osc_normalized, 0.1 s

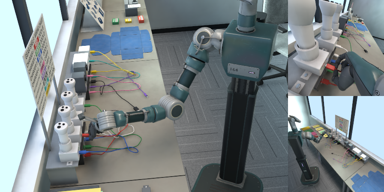R 477 -576 113, 21 -37 -90, -87 -49 0, 0, tips 18 37 105, 21 53 108, 7 45 63, -10 43 56, -22 42 51. Base. Camera 1439 217 1168, -73 -38 -57, -43 90 -5

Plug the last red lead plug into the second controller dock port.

[0.003, 0.001, 0.013, 0.000, 0.000, 0.000, 1.00, 0.000, 0.000, 0.000, 0.000, 0.000, 0.000, 0.000, 0.000, 0.000, 0.000, 0.000, 0.000, 0.000, 0.000, 0.000, 0.000, 0.000, 0.000]
